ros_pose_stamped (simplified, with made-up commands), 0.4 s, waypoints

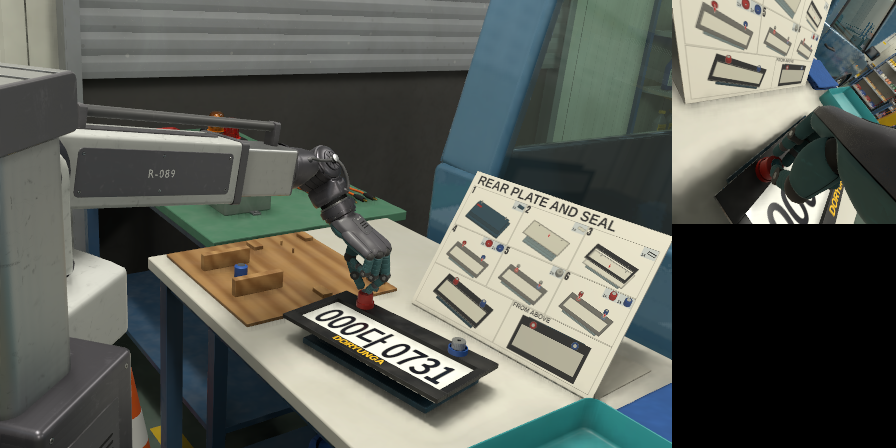R 561 -360 897, 0 0 -100, -21 -98 0, 8, tips 15 37 120, 24 62 123, 6 57 121, -8 30 73, -17 31 64. Base. Camera -648 -539 1444, 92 19 -34, 22 -97 8
pose: {position: {x: 0.5613, y: -0.3598, z: 0.8971}, orientation: {x: -0.994, y: 0.105, z: -0.001, w: 0.002}}
gripper: {position: 0.0077}
thumb: {thumb_x: 0.0154, thumb_y: 0.0365, thumb_z: 0.1203}
index: {index_x: 0.0237, index_y: 0.0616, index_z: 0.1227}
middle: {middle_x: 0.0061, middle_y: 0.0568, middle_z: 0.1210}
ring: {ring_x: -0.0082, ring_y: 0.0301, ring_z: 0.0731}
little: {little_x: -0.0168, little_y: 0.0307, little_z: 0.0636}
base: {forward: 0.0000, left: 0.0000, turn_left: 0.000}

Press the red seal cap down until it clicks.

pose: {position: {x: 0.5605, y: -0.3602, z: 0.9020}, orientation: {x: -0.995, y: 0.100, z: -0.006, w: -0.002}}
gripper: {position: 0.0332}
thumb: {thumb_x: 0.0151, thumb_y: 0.0238, thumb_z: 0.1221}
index: {index_x: 0.0237, index_y: 0.0711, index_z: 0.1227}
middle: {middle_x: 0.0061, middle_y: 0.0719, middle_z: 0.1227}
ring: {ring_x: -0.0087, ring_y: 0.0314, ring_z: 0.0774}
little: {little_x: -0.0177, little_y: 0.0325, little_z: 0.0700}
base: {forward: -0.0003, left: 0.0007, turn_left: 0.001}
